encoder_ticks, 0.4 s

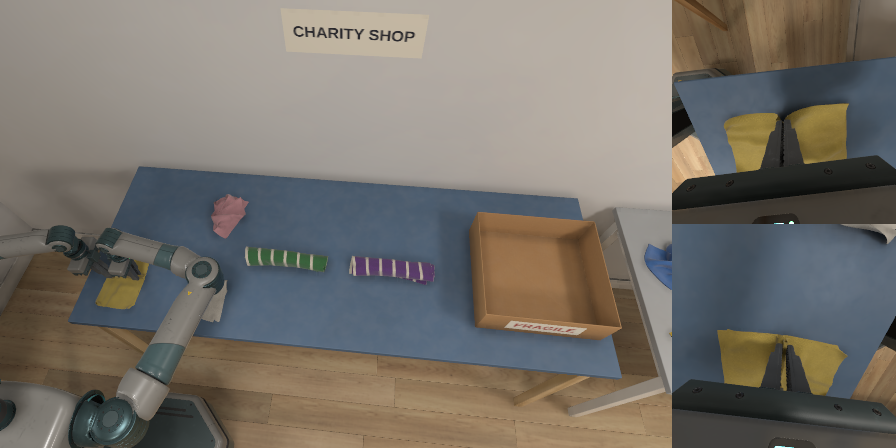R joints 88 17 -87 98 89 -86 -11, 578 22 851, -1 12 -99, -100 -3 0, 8. L joints 94 36 -95 108 94 -80 -16, 574 126 850, 0 -12 -99, 100 4 0, 2. Torso joints 594. Base. Camera 3 -807 2245, 53 7 -85, 10 -99 -2
3045,2246,1063,3166,3066,1068,1919,8,3113,2459,969,3282,3113,1139,1867,2,594,0,0,2048

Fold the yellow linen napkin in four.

3032,2247,1056,3164,3053,1077,1917,5,3101,2457,960,3283,3097,1149,1866,5,596,0,0,2048
